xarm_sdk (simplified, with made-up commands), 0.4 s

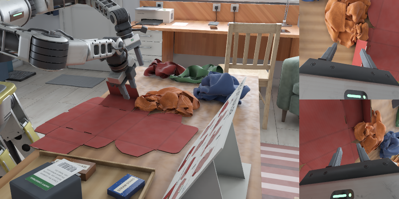R 484 7 122, 23 44 -87, 39 77 50, 45. L 495 213 159, 31 -7 -95, -47 -88 -9, 72. Base. Camera 579 -1168 534, -2 93 -35, 100 2 1
right.set_servo_cartesian([483.9, 7.2, 121.9, 150.2, 0.0, 153.0])
right.set_gripper_position(351)
left.set_servo_cartesian([494.6, 212.6, 158.9, -174.7, -18.1, -29.7])
left.set_gripper_position(556)
base.move(0.0, 0.0, 0.0)

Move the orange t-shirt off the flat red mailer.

right.set_servo_cartesian([484.1, 7.2, 121.9, 150.2, 0.0, 153.0])
left.set_servo_cartesian([548.9, 238.7, 154.8, -187.4, -10.1, -26.0])
left.set_gripper_position(695)
